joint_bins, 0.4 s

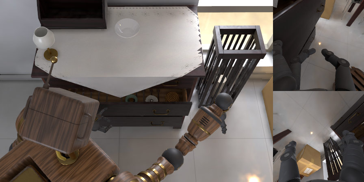R joints 53 0 62 0 -114 -90, 697 -237 386, 0 0 -100, 0 100 0, 126, tips 0 -75 145, 23 74 147, 0 74 147, -23 74 147. L joints -32 16 98 73 -25 19, 381 238 91, 72 -39 -57, -48 -88 0, 16, tips 0 18 145, 23 -97 133, 0 -16 147, -23 -103 128. Torso joints 748. Camera 0 -399 1829, 33 34 -88, 71 -71 -1

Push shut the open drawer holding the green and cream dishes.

127 128 130 128 127 128 255 128 128 128 128 128 128 128 128 128 128 128 128 147 136 114 119 134 155 32 128 128 128 128 126 126 128 128 128 128 128 129 128
